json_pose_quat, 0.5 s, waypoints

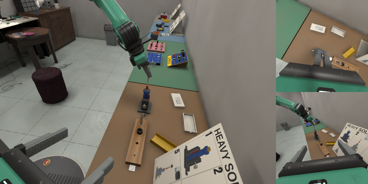R 484 -97 316, 40 87 -30, 91 -41 5, 110. L 587 366 221, 48 11 -87, 22 -98 0, 9. Camera 591 -229 564, -7 79 -61, 99 13 5
{"right": {"position": [0.484, -0.097, 0.316], "rotation": [0.306, -0.669, -0.450, -0.506], "gripper": 0.110}, "left": {"position": [0.587, 0.366, 0.221], "rotation": [0.028, -0.962, -0.107, -0.251], "gripper": 0.009}}

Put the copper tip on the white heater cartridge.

{"right": {"rotation": [0.307, -0.669, -0.450, -0.506]}, "left": {"position": [0.587, 0.366, 0.211], "rotation": [0.027, -0.962, -0.099, -0.252], "gripper": 0.000}}
